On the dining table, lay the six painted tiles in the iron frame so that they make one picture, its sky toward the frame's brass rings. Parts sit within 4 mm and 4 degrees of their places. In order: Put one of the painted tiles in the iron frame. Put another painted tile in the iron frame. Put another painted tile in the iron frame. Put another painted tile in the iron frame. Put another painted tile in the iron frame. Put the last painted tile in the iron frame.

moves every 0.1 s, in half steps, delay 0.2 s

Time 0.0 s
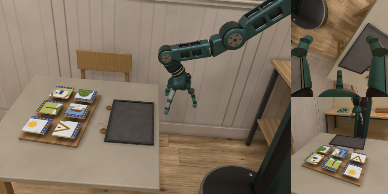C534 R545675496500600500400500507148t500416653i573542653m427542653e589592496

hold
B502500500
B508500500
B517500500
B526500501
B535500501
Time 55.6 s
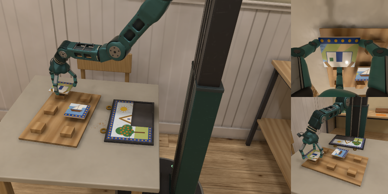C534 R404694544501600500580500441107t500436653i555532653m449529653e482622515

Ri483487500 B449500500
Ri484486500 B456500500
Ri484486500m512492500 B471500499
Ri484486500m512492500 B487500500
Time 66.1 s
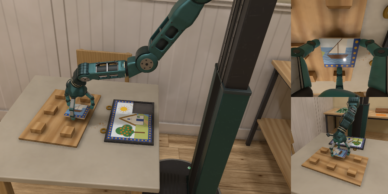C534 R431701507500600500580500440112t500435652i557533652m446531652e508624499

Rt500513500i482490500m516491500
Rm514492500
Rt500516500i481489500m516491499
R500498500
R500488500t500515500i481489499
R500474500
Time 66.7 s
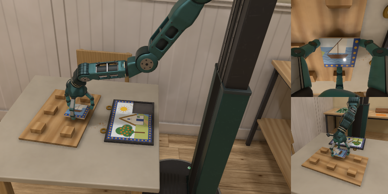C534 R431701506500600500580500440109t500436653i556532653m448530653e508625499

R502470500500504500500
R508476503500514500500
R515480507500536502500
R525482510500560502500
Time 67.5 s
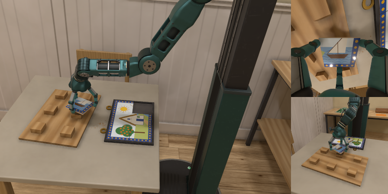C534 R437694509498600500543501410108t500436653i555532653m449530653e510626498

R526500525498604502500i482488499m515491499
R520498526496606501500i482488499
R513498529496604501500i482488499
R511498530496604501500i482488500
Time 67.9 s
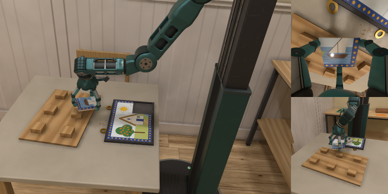C534 R443694514495600500470498405108t500436653i555532653m449530653e504622500

R507498532494604501500i482488500
R504498535493602503500i482488500
R503496539493602503500i482488500
R505496541493604503500i483487500
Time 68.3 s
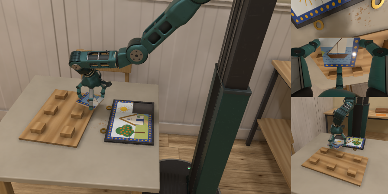C534 R445694520493600500413494451108t500436653i555532653m449530653e496615507

R506496544491604503500i483487500
R512498545492604501500i483487500
R518502546492602501500i483487500m514490500
R530506546492604501500i483487500m514490500
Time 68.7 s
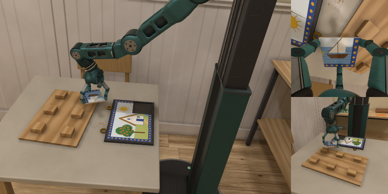C534 R446693528492600501403492524108t500436653i555532653m449530653e494612517

R551510542492604499500i483487500m514490500
R573514535492600497500i483487499m514490499
R596520521492594497500i483487500m514490499
R612522510492590497500i483486500m514490499
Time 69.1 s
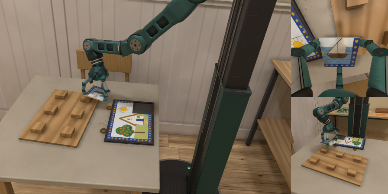C534 R456695538494600501453496588108t500436653i555532653m449530653e508621523

R623522493494580497500i483486500m514490499
R627518484496570497500i483486500m514490499
R627512472497564495500i483486500m514490499
R624506467497560495500i483486500m514490499
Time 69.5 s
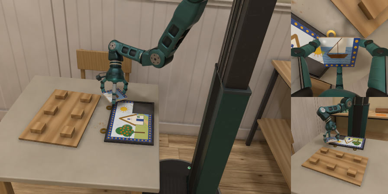C534 R477699539496600499504501600108t500436653i555532653m449529653e535633514

R612504467499550496500i483486499m514490499
R593504470499542496500i483486499m514490499
R561504478500526498500i484486499m514490499
R531506487500514498500i484485500m513490499
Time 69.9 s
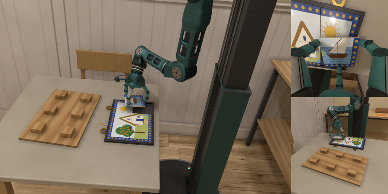C534 R502701532498600498543502590108t500436653i555532653m449529653e554636497

R511506496i484485500m513490499
R502504500i484485500m513490499
R500504502i484485500m513490499
R500504500i484485499m513490499
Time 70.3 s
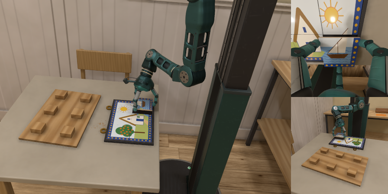C534 R508702529499600498552502585108t500436653i555532652m449529653e556635493

R500502500i484485499m513490499
Ri484485499m513490499
Ri484485500m513490500
Ri484485500m513490500
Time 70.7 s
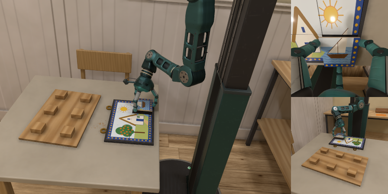C534 R508703530499600498552502586108t500436653i555532652m449529653e556635493

R500500500i484485500m513490500
R502506500i484485500m513490499
R502514502i484485500m513490499
R502516502t500516500i484484500m513490499
R500514500t500512500i488489500m509492500
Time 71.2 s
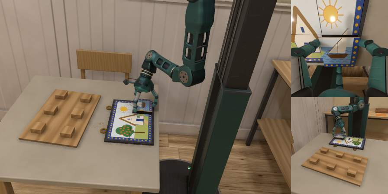C534 R508704530499600498552502586108t500436653i555532652m449529653e556635493

R500508500t500504500i496496500m503497500
Rt500499500i501500500m499500500
Rt500499500i501501500m499501500
Rt500498500i501501500m498501500
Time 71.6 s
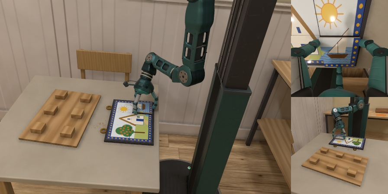C534 R508706530499600498552502586110t500435653i556532652m448530653e556635493

Rt500498500i502501500m498501500
Rt500494500i505503500m492504500
Ri504502500
Rt500497500m494504499
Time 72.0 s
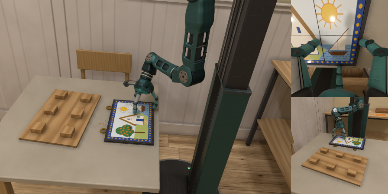C534 R508706530499600498552502586116t500432653i559534652m446531653e556635493

hold
Rm498501499
hold
hold
hold
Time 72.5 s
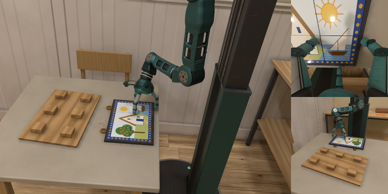C534 R509706530499600498552502586124t500429653i561535652m439535653e556635493

R500486500
R500472500t500498500i502501500m498501500
R498464502503500505500i503502500
R496456501507500507500i502501500m498501500
R493432505512500514500t500496500i504502500m496502500
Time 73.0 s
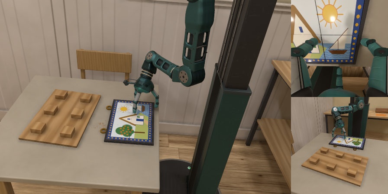C534 R508702530499600498552502586126t500428653i562536652m438536653e557635492

R491404506515500519500t500498500i502501500m498501500
R488390508518500524500t500495500i505503500m495503500
R488392508518500524500t500499500i501501500m499501500
R491416506513500519500t500494500i505503500m495503500
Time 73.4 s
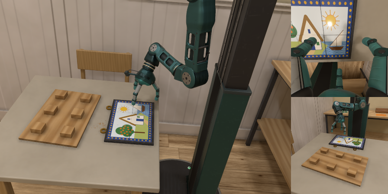C534 R506686531487599508552500586134t500425653i565538652m435537653e560634487

R493444503508500512500t500496500
R496472501505500505500
hold
hold
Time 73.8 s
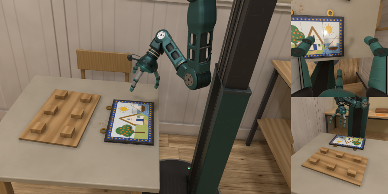C534 R504670532476596516552499586146t500419653i570541652m430540652e561634484

hold
hold
hold
hold
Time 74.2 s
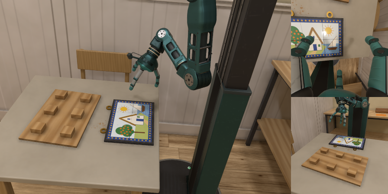C534 R504670532476596517552498586146t500419653i571541652m430541652e561634484

hold
hold
hold
hold
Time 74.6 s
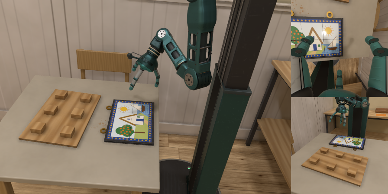C534 R504670533476596517552498586146t500419653i571541652m430541652e561634484

done
